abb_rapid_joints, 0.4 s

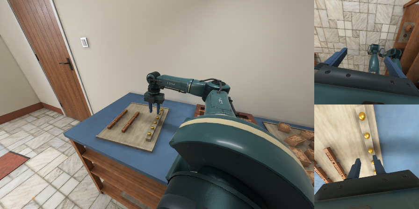R joints 91 84 -89 86 -90 92 78, 399 -545 94, -1 0 -100, -97 -23 1, 36. L joints 89 77 -73 137 101 -101 61, 300 280 148, 1 1 -100, 0 -100 -1, 110. Torso joints 296. Base. Head -57 30. Camera 78 -76 469, 47 -73 -50, -84 -54 0
T_ROB_R: MoveAbsJ [91.1,84.3,-89.2,86.2,-89.8,92.3,78.4], vmax, fine, tool0;
T_ROB_R: g_MoveTo 35.9;
T_ROB_L: MoveAbsJ [88.5,76.8,-72.6,137.0,101.0,-101.2,61.2], vmax, fine, tool0;
T_ROB_L: g_MoveTo 110.0;
Set_torso [295.6];
Set_base [0.0,0.0,0.0];
Set_head [-57.2,29.9];

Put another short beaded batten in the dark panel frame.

T_ROB_R: MoveAbsJ [92.3,65.9,-92.7,73.4,-88.4,90.0,82.6], vmax, fine, tool0;
T_ROB_L: MoveAbsJ [87.6,76.7,-71.4,137.0,101.0,-101.5,61.3], vmax, fine, tool0;
Set_head [-57.0,29.8];
